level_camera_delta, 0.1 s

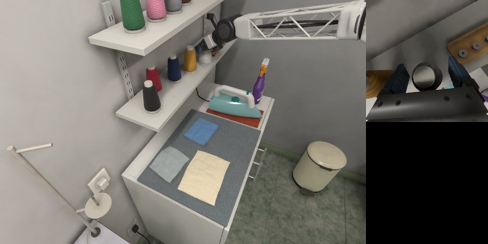R 89 415 949, -50 64 58, 76 0 65, 81. Camera 825, -3 69 72, 100 4 0

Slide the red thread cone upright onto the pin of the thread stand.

R516493478500499500500
